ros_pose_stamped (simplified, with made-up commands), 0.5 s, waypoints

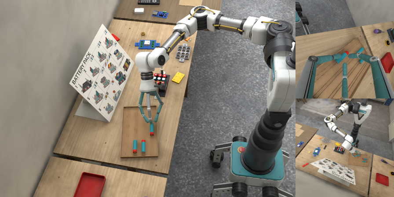R 587 110 860, -16 63 -76, 81 52 26, 27, tips 0 -20 200, 17 10 199, -17 10 200. Base. Camera 380 973 2176, 15 -60 -79, -98 -17 -6
pose: {position: {x: 0.5868, y: 0.1105, z: 0.8596}, orientation: {x: -0.413, y: -0.843, z: -0.263, w: 0.223}}
gripper: {position: 0.0269}
thumb: {thumb_x: 0.0000, thumb_y: -0.0202, thumb_z: 0.1998}
index: {index_x: 0.0169, index_y: 0.0095, index_z: 0.1993}
middle: {middle_x: -0.0170, middle_y: 0.0103, middle_z: 0.1999}
base: {forward: 0.0000, left: 0.0000, turn_left: 0.000}

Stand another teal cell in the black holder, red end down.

pose: {position: {x: 0.5871, y: 0.1092, z: 0.8224}, orientation: {x: -0.410, y: -0.844, z: -0.263, w: 0.224}}
gripper: {position: 0.0265}
thumb: {thumb_x: 0.0000, thumb_y: -0.0182, thumb_z: 0.1994}
index: {index_x: 0.0160, index_y: 0.0091, index_z: 0.1993}
middle: {middle_x: -0.0155, middle_y: 0.0092, middle_z: 0.1994}
base: {forward: -0.0002, left: 0.0001, turn_left: 0.000}
